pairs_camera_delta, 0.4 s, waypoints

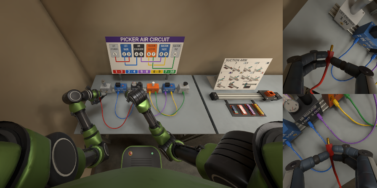R -52 48 729, 11 30 95, 84 48 -25, 5, tips 0 -10 126, 12 13 131, -12 12 130. L -315 42 733, -2 28 96, 83 -53 17, 6, tips 0 9 126, 12 -13 132, -12 -14 130. Base. Head 0 56. Camera 773, 0 -56 -83

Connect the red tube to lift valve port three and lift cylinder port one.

R: position x=-100 y=-22 z=+80 rotation rx=+1.7 ry=-13.7 rz=-12.6 grip=-5 thumb thumb_x=+0 thumb_y=+14 thumb_z=-9 index index_x=+0 index_y=-15 index_z=-10 middle middle_x=+0 middle_y=-14 middle_z=-8 | L: position x=-15 y=-16 z=+76 rotation rx=+2.9 ry=+13.6 rz=+11.6 grip=-6 thumb thumb_x=+0 thumb_y=-10 thumb_z=-6 index index_x=+0 index_y=+12 index_z=-7 middle middle_x=+0 middle_y=+10 middle_z=-5 | base forward=+0 left=+0 turn_left=+0.0
